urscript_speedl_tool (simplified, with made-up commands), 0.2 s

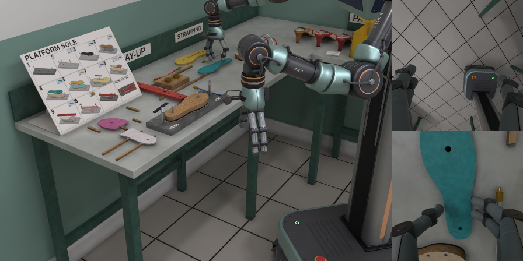R 87 744 2127, 7 99 -7, -75 10 66, 44, tips 0 -31 145, 12 30 146, -12 30 146. L 136 612 1119, 0 100 0, -21 0 98, 126, tips 0 75 145, 12 -74 147, -12 -74 147. Base. Camera 1584, -1 47 88, 100 2 0

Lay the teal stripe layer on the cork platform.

right: speedl(in_tool([0.002, 0.006, 0.052, 0.00, 0.00, 0.00]), a=5)
right: rq_move(167)
right: set_thumb([0.000, 0.000, 0.000])
right: set_index([0.000, 0.000, 0.000])
right: set_middle([0.000, 0.000, 0.000])
left: speedl(in_tool([0.000, 0.000, 0.000, 0.00, 0.00, 0.00]), a=5)
left: rq_move(0)
left: set_thumb([0.000, 0.000, 0.000])
left: set_index([0.000, 0.000, 0.000])
left: set_middle([0.000, 0.000, 0.000])
set_base([0.000, 0.000, 0.00])
